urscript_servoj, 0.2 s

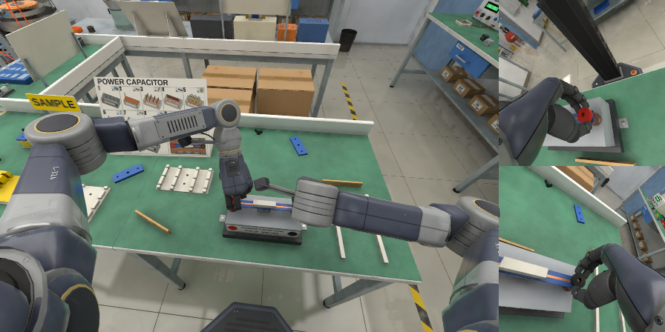R joints 33 66 -95 121 30 -104 96, 412 -94 135, 0 1 -100, 96 -27 0, 21, tips 15 29 124, 24 66 125, 6 64 125, -10 43 56, -22 42 51. L joints 25 84 -98 74 121 -94 -111, 410 91 133, 0 0 -100, 94 35 0, 20, tips 14 -28 124, 24 -64 125, 5 -63 125, -10 -43 56, -22 -42 51. Torso joints 593. Base. Head 6 50. Camera 111 8 650, 64 7 -77, 11 -99 0
servoj([0.5731, 1.1573, -1.6611, 2.1102, 0.5181, -1.8094, 1.6750]) # right
rq_move(200) # right
set_thumb([0.015, 0.029, 0.124]) # right
set_index([0.024, 0.066, 0.125]) # right
set_middle([0.006, 0.064, 0.125]) # right
set_ring([-0.010, 0.043, 0.056]) # right
set_little([-0.022, 0.042, 0.051]) # right
servoj([0.4449, 1.4739, -1.7062, 1.2996, 2.1161, -1.6443, -1.9422]) # left
rq_move(201) # left
set_thumb([0.014, -0.028, 0.124]) # left
set_index([0.024, -0.064, 0.125]) # left
set_middle([0.005, -0.063, 0.125]) # left
set_ring([-0.010, -0.043, 0.056]) # left
set_little([-0.022, -0.042, 0.051]) # left
set_torso([0.593])
set_base([0.000, 0.000, 0.0000])
set_head([0.1098, 0.8742])

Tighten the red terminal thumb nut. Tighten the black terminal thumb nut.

servoj([0.5694, 1.1570, -1.6607, 2.1083, 0.5189, -1.8113, 1.6754]) # right
rq_move(240) # right
set_thumb([0.017, 0.044, 0.119]) # right
set_index([0.022, 0.058, 0.122]) # right
set_middle([0.006, 0.058, 0.122]) # right
set_ring([-0.010, 0.043, 0.055]) # right
set_little([-0.021, 0.042, 0.051]) # right
servoj([0.4520, 1.4290, -1.6472, 1.3022, 2.0576, -1.6832, -1.9201]) # left
rq_move(240) # left
set_thumb([0.015, -0.043, 0.120]) # left
set_index([0.023, -0.057, 0.123]) # left
set_middle([0.006, -0.055, 0.122]) # left
set_ring([-0.010, -0.044, 0.055]) # left
set_little([-0.021, -0.041, 0.051]) # left
set_base([0.000, 0.000, 0.0003])
